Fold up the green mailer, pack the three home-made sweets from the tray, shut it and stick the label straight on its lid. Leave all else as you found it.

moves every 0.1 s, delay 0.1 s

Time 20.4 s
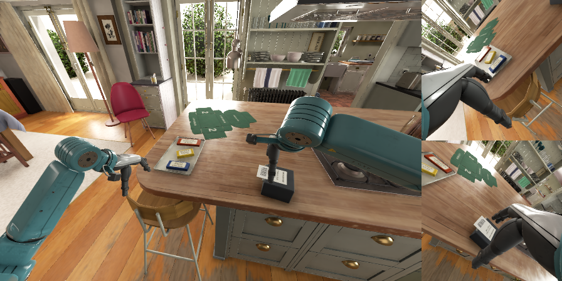C533 R544576337500600500532500595096t515488623i521606624m504606625e597543274 L432602347500600500468500405096t515512623i521394624m504394625e393595274 E518534

hold
R500497500e501491499 L500497500e496494499
R500489500e501476497 L500489500e491482498
R500480499e501464495 L500481499e488471497
R500477499e500461494 L500478499e488466497
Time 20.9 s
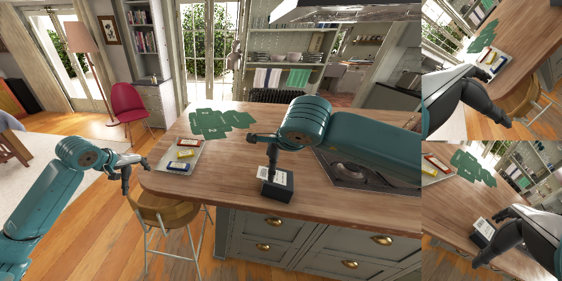C533 R544575338500600500532500595096t515488623i521606624m504606625e597538274 L433601348500600500468500405096t515512623i521394624m504394625e391592275 E518534

R500479500e499465495 L500479500e488467497
R500485501e499473496 L500485501e489472498
Re500484498 Le491482498
R500500500
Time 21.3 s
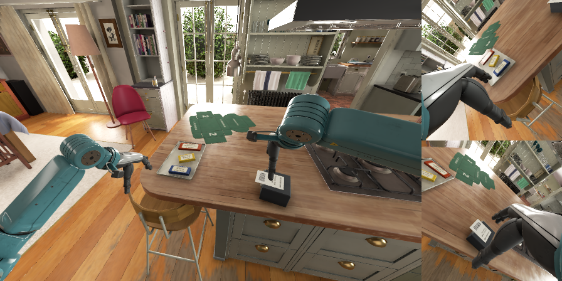C533 R545576339500600500532500595096t515488623i521606624m504606625e597535274 L433602350500600500468500405096t515512623i521394624m504394625e388589276 E518534

hold
hold
hold
hold
E509502
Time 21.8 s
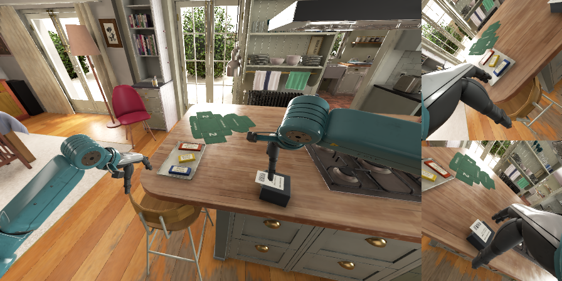C533 R545576339500600500532500595096t515488623i521606624m504606625e598534274 L433602349500600500468500405096t515512623i521394624m504394625e386587275 E518534

E533508
E565516
E591522
E600525
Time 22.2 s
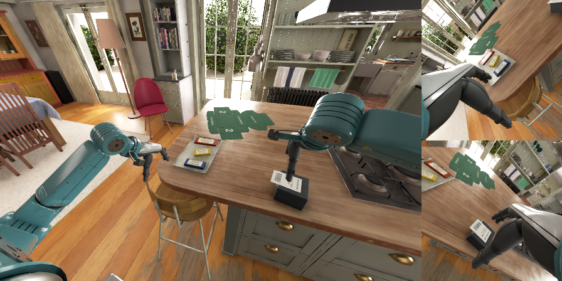C536 R568575327500600500551500586096t515488623i521606624m504606625e605533251 L461601361500600500449500414096t515512623i521394624m504394625e399586299 E530537

E587521
E556514
hold
hold
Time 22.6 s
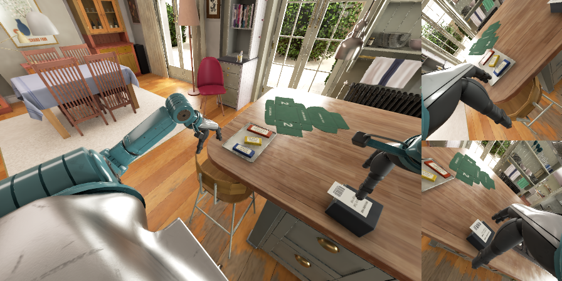C540 R592574304500600500574500568096t515488623i521606624m504606625e606531221 L500600367500600500426500432096t515512623i521394624m504394625e423585325 E547541

hold
hold
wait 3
B499504499
B498512498
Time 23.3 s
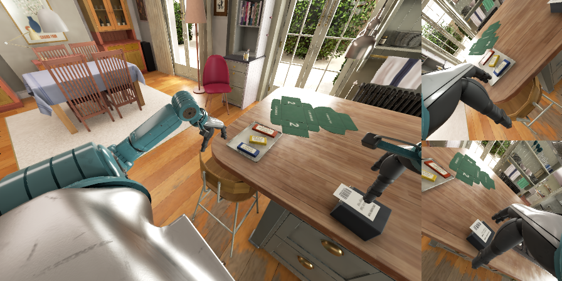C540 R594574302500600500575500566096t515488623i521606624m504606625e606531219 L502600367500600500425500434096t515512623i521394624m504394625e424585327 E548541

B497522497
B495530495
B494538494
B493545493
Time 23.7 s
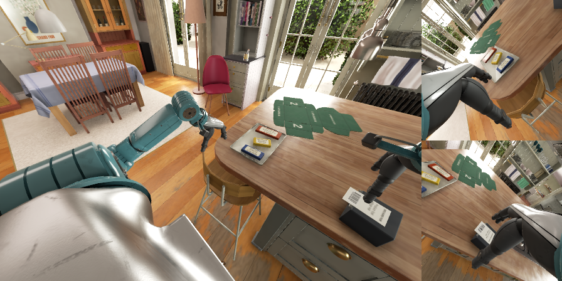C540 R594574302500600500575500566096t515488623i521606624m504606625e606531219 L502600367500600500425500434096t515512623i521394624m504394625e424585327 E548541

B492551492
B492557491
B491562490
B490565489
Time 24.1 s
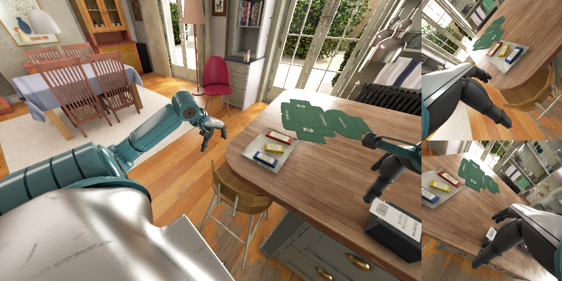C540 R594574302500600500575500566096t515488623i521606624m504606625e606531219 L502600367500600500425500434096t515512623i521394624m504394625e425585327 E548541

B490567489
B490568489
B490569489
B490568489
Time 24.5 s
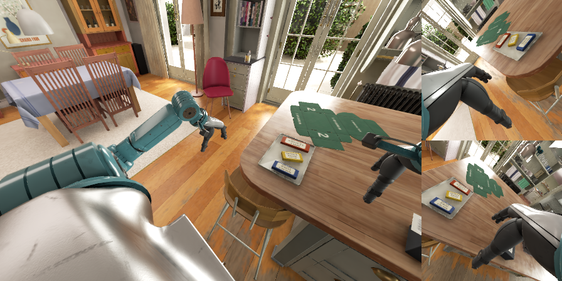C540 R594574302500600500575500566096t515488623i521606624m504606625e606531219 L502600367500600500425500434096t515512623i521394624m504394625e425585327 E548541

B490566489
B490563489
B491558490
B492553492
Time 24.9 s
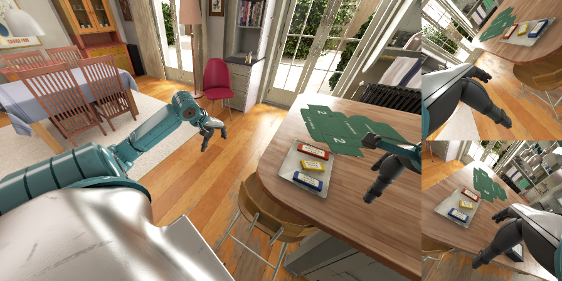C540 R594574302500600500575500566096t515488623i521606624m504606625e607531218 L502600367500600500425500434096t515512623i521394624m504394625e425585326 E548541

B493547493
B494540493
B495532494
B496524496
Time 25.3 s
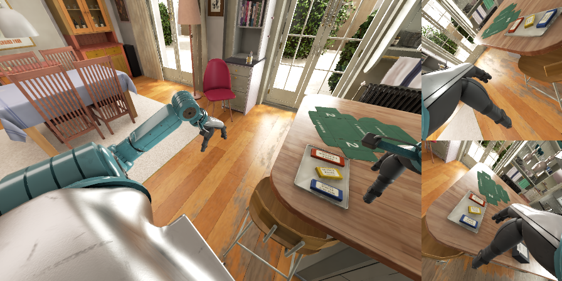C540 R594574302500600500575500566096t515488623i521606624m504606625e607531218 L502600367500600500425500434096t515512623i521394624m504394625e425585326 E548541

B498516498
B499508499
B500505499
B502509498
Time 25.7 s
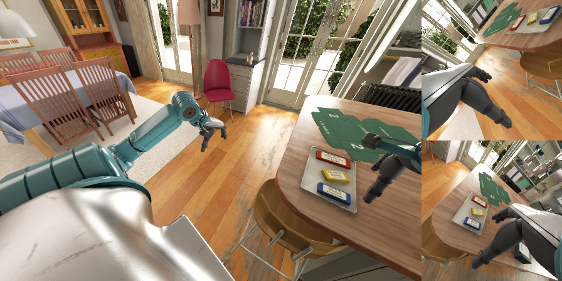C540 R594574302500600500575500566096t515488623i521606624m504606625e607531218 L502600367500600500425500434096t515512623i521394624m504394625e425585326 E548541

B504519497
B505529495
B507537493
B508544492
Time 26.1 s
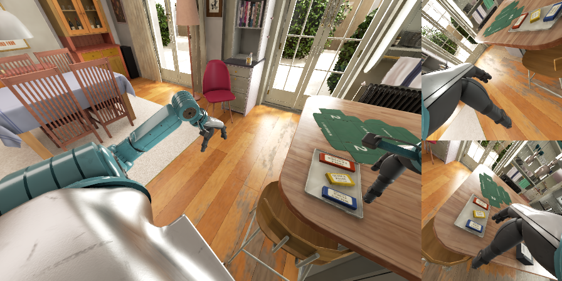C540 R594574302500600500575500566096t515488623i521606624m504606625e606531219 L502600367500600500425500434096t515512623i521394624m504394625e425585326 E548541

B509551491
B511556490
B512561489
B513564488
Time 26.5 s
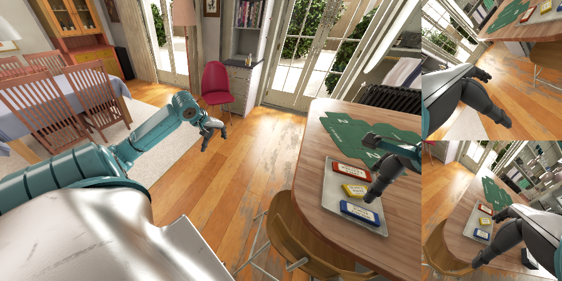C540 R594574302500600500575500566096t515488623i521606624m504606625e608531216 L502600367500600500425500434096t515512623i521394624m504394625e426585324 E548541

B513567488
B513568488
B513568487
B513567487
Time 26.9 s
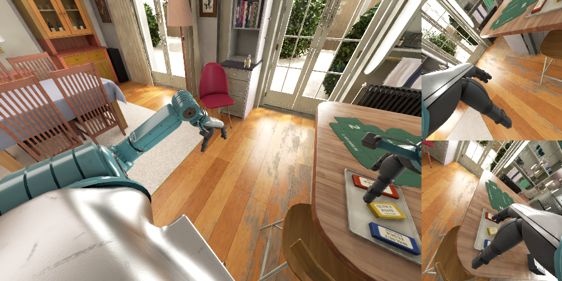C540 R594574302500600500575500566096t515488623i521606624m504606625e606531219 L502600367500600500425500434096t515512623i521394624m504394625e425585326 E548541

B513565488
B512562489
B511558490
B510553490
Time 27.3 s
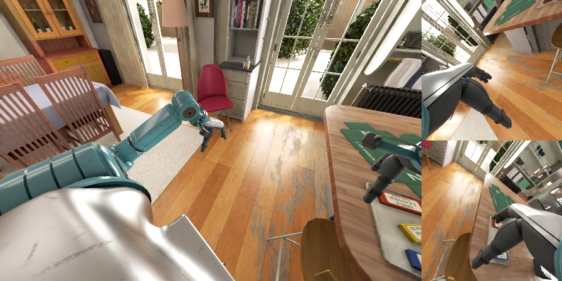C540 R594574302500600500575500566096t515488623i521606624m504606625e606531218 L502600367500600500425500434096t515512623i521394624m504394625e425585326 E548541

B509547491
B508540493
B506532495
B504523496
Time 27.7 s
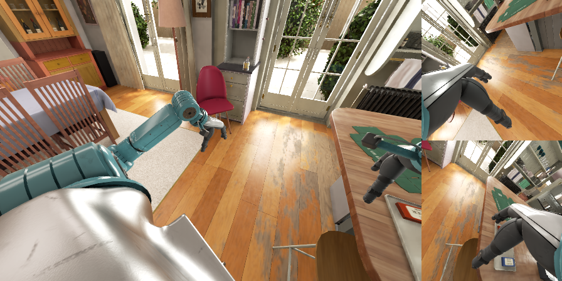C540 R594574302500600500575500566096t515488623i521606624m504606625e607531217 L502600367500600500425500434096t515512623i521394624m504394625e426585324 E548541

B503515497
hold
hold
hold
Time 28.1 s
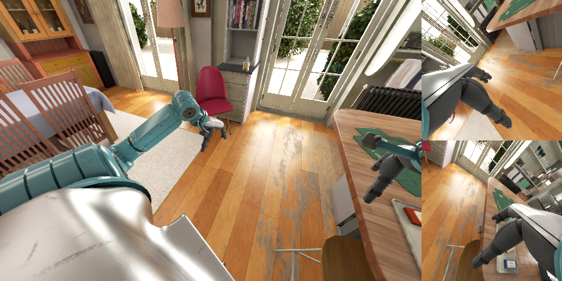C540 R594574302500600500575500566096t515488623i521606624m504606625e606531218 L502600367500600500425500434096t515512623i521394624m504394625e425585326 E548541

hold
hold
hold
hold
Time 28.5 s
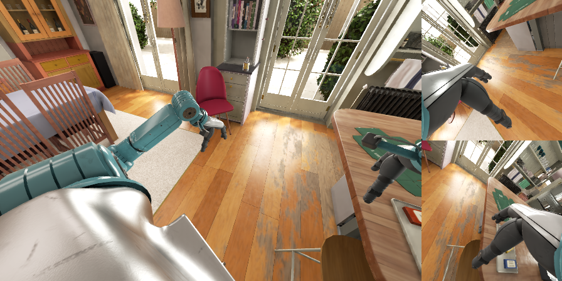C540 R594574302500600500575500566096t515488623i521606624m504606625e606531219 L502600367500600500425500434096t515512623i521394624m504394625e425585326 E548541

hold
E494501
E475505
E445512
E412519
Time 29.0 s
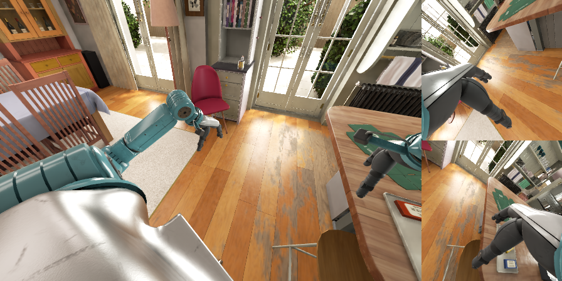C541 R590573307500600500571500570096t515488623i521606624m504606625e607531225 L495599367500600500429500430096t515512623i521394624m504394625e420585322 E545542

E383525
E363529
E354531
E359530
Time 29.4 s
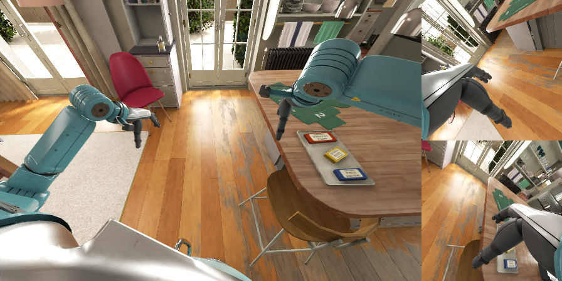C548 R533571347500600500521500598096t515488623i521606624m504606625e592529288 L420597345500600500479500402096t515512623i521394624m504394625e382582266 E512549

E375527
E402521
E436513
hold
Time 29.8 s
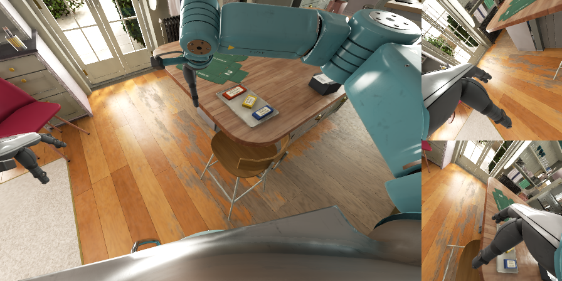C554 R477570352500600500474500597096t515488623i521606624m504606625e557527326 L378596299500600500526500403096t515512623i521394624m504394625e380581212 E485554

hold
hold
hold
hold
hold
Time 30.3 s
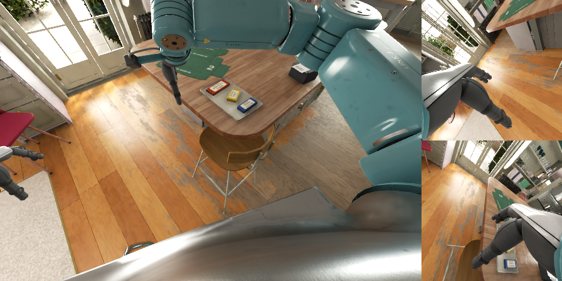C554 R471569351500600500470500595096t515488623i521606624m504606625e552527329 L375595294500600500530500405096t515512623i521394624m504394625e381581206 E482555

hold
Lm500503500
Li498500500m500520498
Li496500500m500547483
Li495500500m502556459
Lm502539454
Li498500500m502515467
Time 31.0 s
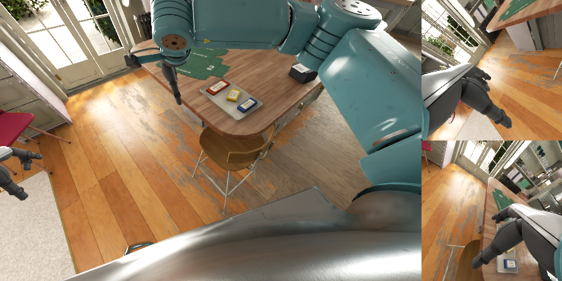C554 R471569351500600500470500595096t515488623i521606624m504606625e552527329 L375595294500600500530500405075t515512623i517395624m505449597e381581206 E482555

hold
hold
hold
Rm500497500
Ri498500500m500480498
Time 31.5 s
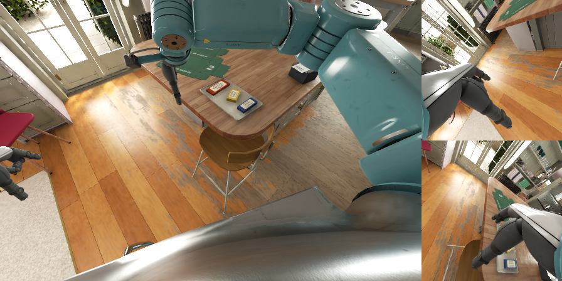C554 R471569351500600500470500595096t515488623i521606624m504606625e552527329 L375595294500600500530500405072t515512623i516395624m506456575e381581206 E482555

Ri496500500m500453483
Ri495500500m502444459
Rm502461454
Ri498500500m502485467
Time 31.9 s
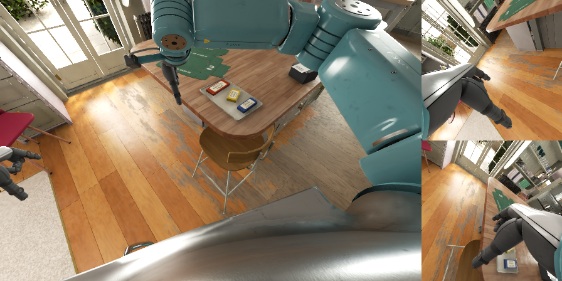C554 R471569351500600500470500595075t515488623i517605624m505551597e552527329 L375595294500600500530500405072t515512623i516394624m506456575e381581206 E482555

hold
hold
hold
hold
R499502498498500501500
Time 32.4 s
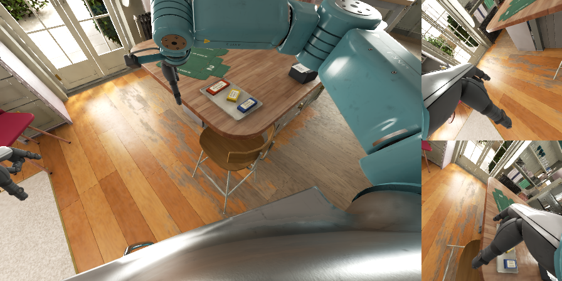C554 R471569351500600500470500595072t515488623i516605624m506544575e552527329 L375595294500600500530500405072t515512623i516395624m506456575e381581206 E482555

R497505494495499502500
R494508490492499504500
R492510486489499506500e502504500
R491512483486499507500e503505500
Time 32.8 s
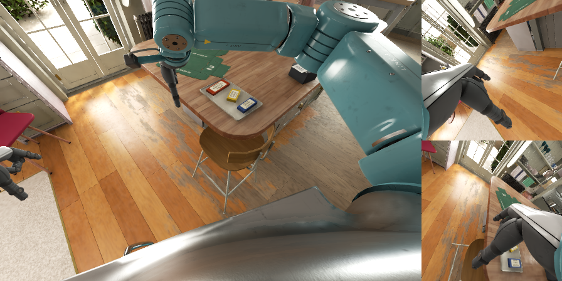C554 R469572348496600492469507595072t515488623i516605624m506544575e553529329 L375596294500600500530500405072t515512623i516394624m506456575e381580206 E482555

R490511479484499508500e504509501
R489511475481500510500e504513501
R488507473478501511500e506512501
R488502471475502512500e507512500
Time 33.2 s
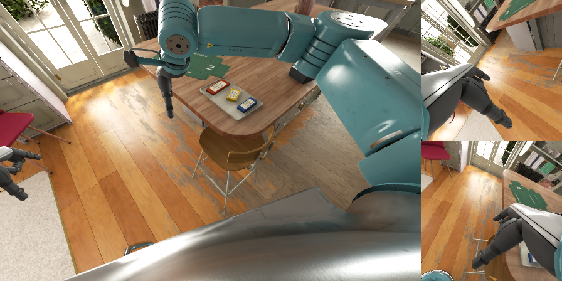C554 R464576338484593468466525590072t515488623i516605624m506544575e555533329 L375595294500600500530500405072t515512623i516394624m506456575e381581206 E482555

R489500469472504513500e507515500
R489492470470505514500e510515499
R489487471467507514500e510515499
R489480474465508515500e511517498
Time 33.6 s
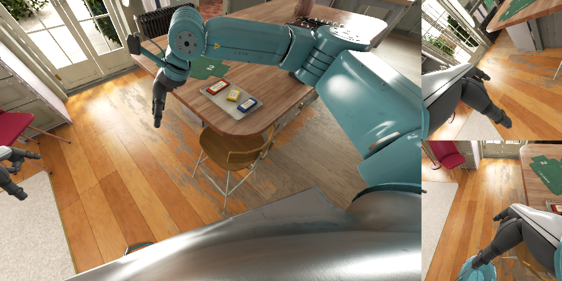C554 R459574325467572439464550579072t515488623i516605624m506544575e557538330 L375595294500600500530500405072t515512623i516394624m506456575e381580206 E482555

R490473478463510516500e514520497
R492466485461511516500e513518497
R494461493458512516500e514518496
R497457504456514515500e514519495
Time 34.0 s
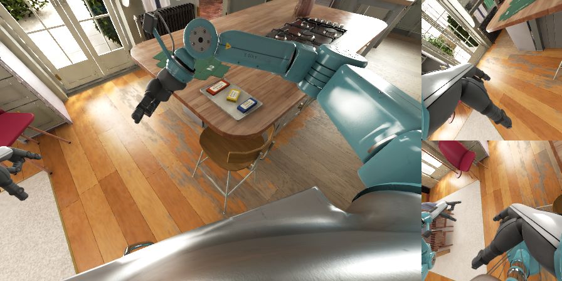C554 R454559315443516419457578546072t515488623i516605624m506544575e563546328 L375596294500600500530500405072t515512623i516394624m506456575e381581206 E482555

R501454515454515515500e515520494
R505455526453516515500e516520493
R510458538452516514500e516520492
R516463549450517514500e516519491
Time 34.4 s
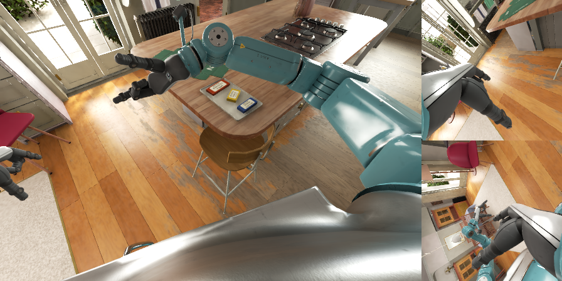C554 R454538324431455444444583502072t515488623i516605624m506544575e570554325 L375595294500600500530500405072t515512623i516394624m506456575e381581206 E482555

R522471559448517513500e517519490
R527482566448517512500e518518489
R533494570447516512500e517518488
R538506571447516512500e518517487
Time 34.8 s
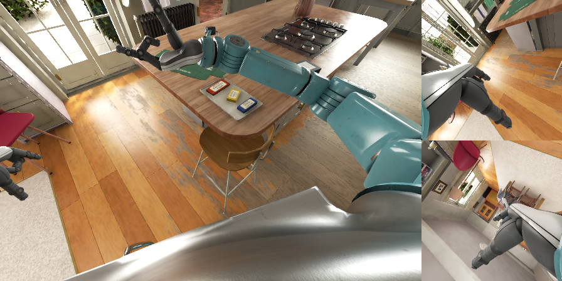C554 R464526351436423509426557464072t515488623i516605624m506544575e577561321 L375595294500600500530500405072t515512623i516394624m506456575e381580206 E482555

R542519569446515511500e518515486
R544531565446513511500e518514486
R546541558447512511500e517513486
R546549548448511511500e517513485
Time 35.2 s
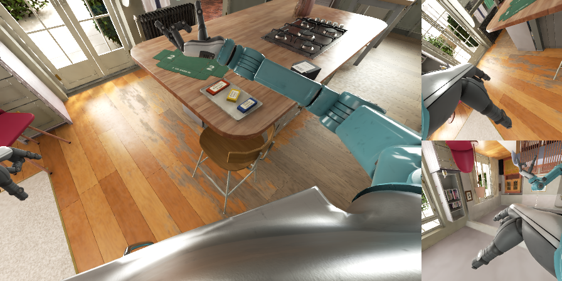C554 R483537382456448574412509454072t515488623i516605624m506544575e585567315 L375596294500600500530500405072t515512623i516394624m506456575e381581206 E482555

R545554537449510511500e517511485
R543558527450508512500
R539558516452507512500
R536558507453506511500e515506485
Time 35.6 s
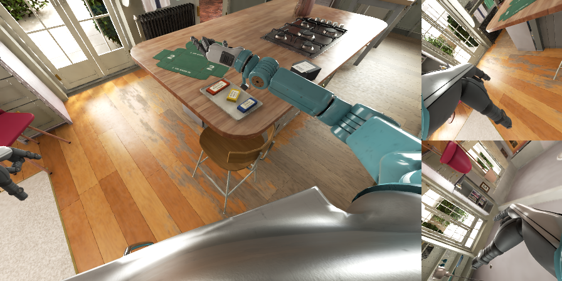C554 R502562397471507596409466475072t515488623i516605624m506544575e592570309 L375595294500600500530500405072t515512623i516394624m506456575e381580206 E482555

R535558498453505509500e515503486
R533558491455504505500e513502488
R530554485460501499500e510502491
R526546482467499493500e507500495
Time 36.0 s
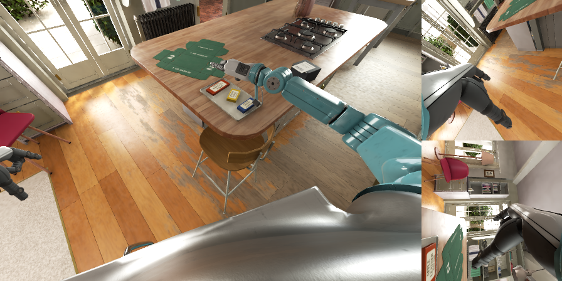C554 R516589395474562574413452510072t515488623i516605624m506544575e598572304 L375596294500600500530500405072t515512623i516394624m506456575e381581206 E482555

R524537480473497490500e505498497
R522530479477495490500e503498499
R521525478480494491500e502498499
R519521477481494491500e502498500
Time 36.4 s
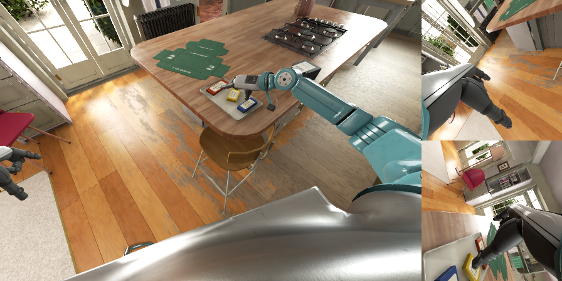C554 R526603386480586547408467520072t515488623i516606624m506544575e599571303 L375595294500600500530500405072t515512623i516394624m506456575e381581206 E482555

R518516477483494492500e502498500
R517512478485494494500e502498500
R515509480486494495500e501498500
R513506481488494496500e500499501
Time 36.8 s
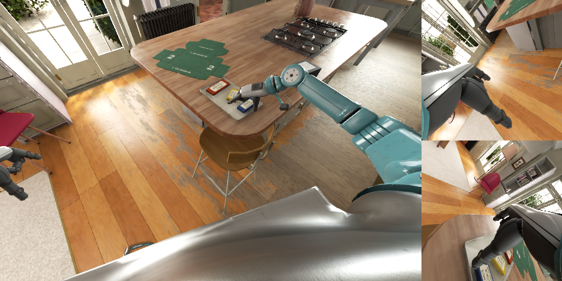C554 R534611374487597520403483518072t515488623i516606624m506544575e601570302 L375595294500600500530500405072t515512623i516394624m506456575e381581206 E482555

R511504483490495497500e500500501
R510503486491496497500
R508502489493497498500
R505501492495497498500
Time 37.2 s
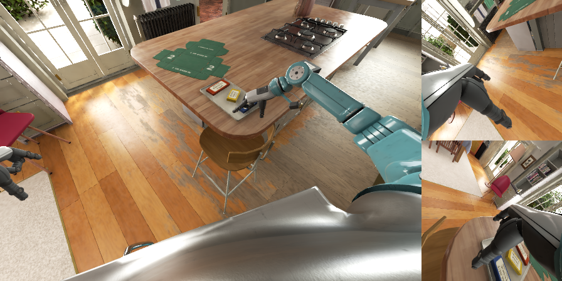C554 R539613367490599505401490513072t515488623i516606624m506544575e601570302 L375595294500600500530500405072t515512623i516394624m506456575e381581206 E482555

R504501494497498499500
R502500497498499500500
R501500499
hold
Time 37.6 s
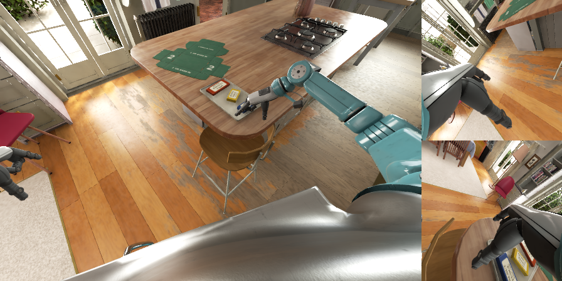C554 R540613365491600501401491511072t515488623i516606624m506544575e601569302 L375595294500600500530500405072t515512623i516394624m506456575e381581206 E482555

hold
hold
hold
L504503503500502499500
L510507509500505498500
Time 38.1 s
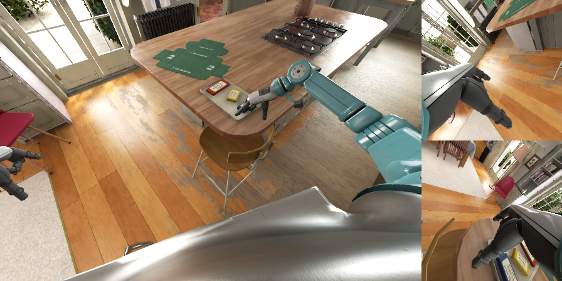C554 R540613365491600501401491511072t515488623i516606624m506544575e601569302 L376596294500600500529500404072t515512623i516394624m506456575e381581207 E482555

L517511517500510496500
L525515524500514495500
L533517530501518494500
L542518535502521494500
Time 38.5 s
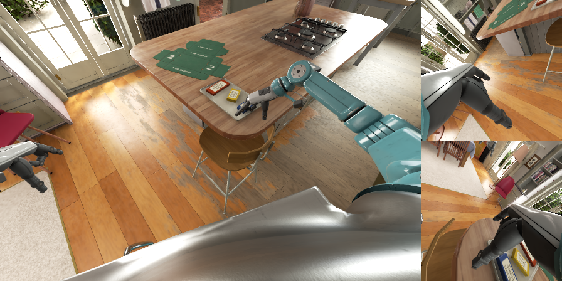C554 R540613365491600501401491511072t515488623i516606624m506544575e601569302 L386602303507600499511499401072t515512623i516394624m506456575e382583214 E482555

L551517539503524494500
L558516541503526494500e511508541
L562513541504528495500e509502543
L563510539505528497500e510498544
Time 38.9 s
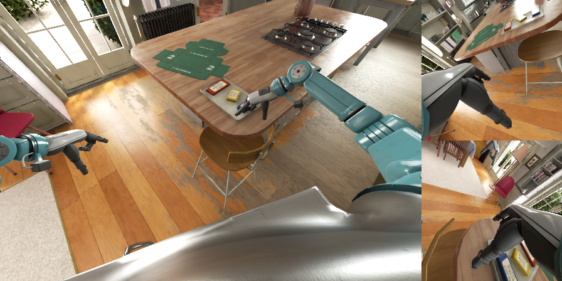C554 R540613365491600501401491511072t515488623i516606624m506544575e601569302 L409608320515599499474503404072t515512623i516394624m506456575e386586231 E482555

L563508535506528499500e511495544
L561507531506527501500e511492542
L555506526506524503500e510489539
L547505521506521504500e510487534
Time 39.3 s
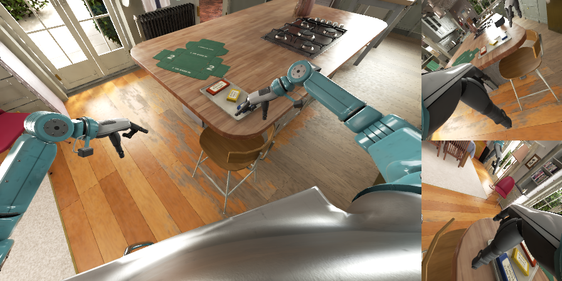C554 R540613365491600501401491511072t515488623i516606624m506544575e601569302 L435611333513599501439509421072t515512623i516394624m506456575e391583249 E482555

L538504516505518504500e509487529
L529503512504515504500e508489524
L521503509503511503500e506491518
L513502506502507502500e504493511
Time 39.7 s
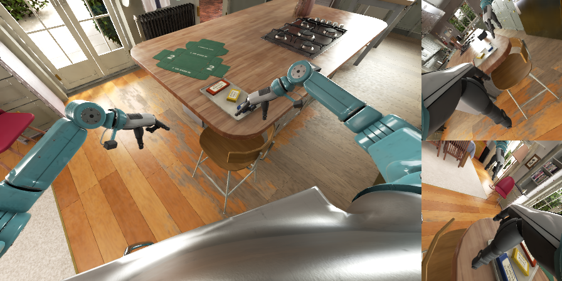C554 R540613365491600501401491511072t515488623i516606624m506544575e601569302 L447613338508600504424509436072t515512623i516394624m506456575e394579258 E482555

L506501503502503501500e501496505
L502500500501501500500e500499501
hold
hold
hold
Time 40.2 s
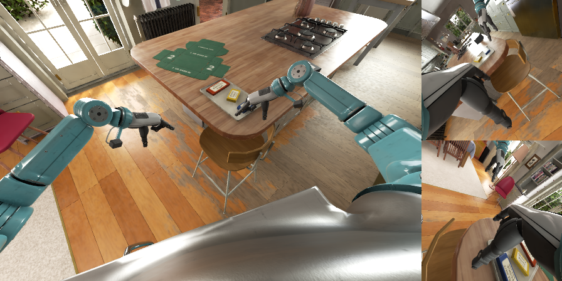C554 R540613365491600501401491511072t515488623i516606624m506544575e601569302 L449613339507600505421509439072t515512623i516394624m506456575e395577261 E482555

B501501499
B504505498
B508512495
B512519492
B517525489
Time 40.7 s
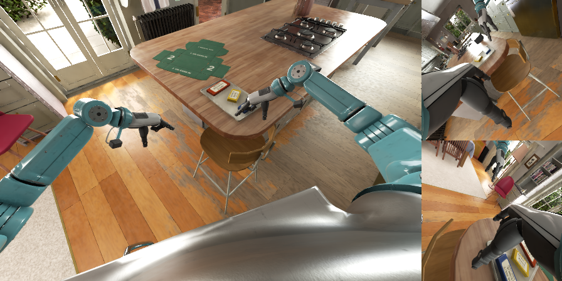C554 R540613365491600501401491511072t515488623i516606624m506544575e601569302 L449613339507600505421509439072t515512623i516394624m506456575e394577261 E482555

B521530487
B525535484
B528540482
B531544480
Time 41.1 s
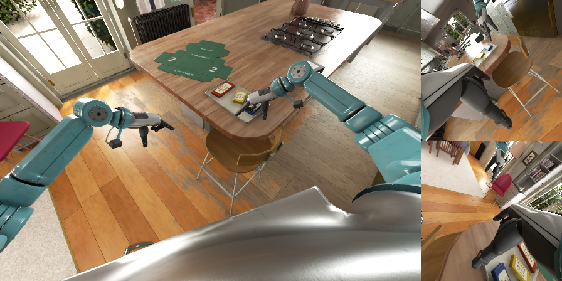C554 R540613365491600501401491511072t515488623i516606624m506544575e601569302 L449613339507600505421509439072t515512623i516394624m506456575e394577261 E482555

B534548479
B536551477
B538554476
B540556475
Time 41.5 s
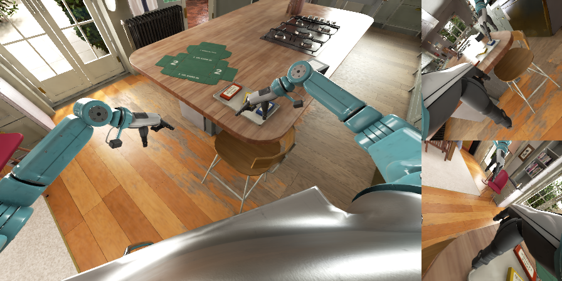C554 R540613365491600501401491511072t515488623i516606624m506544575e601569302 L449613339507600505421509439072t515512623i516394624m506456575e395577261 E482555

B541558474
B541558473
B541558474
B541557474
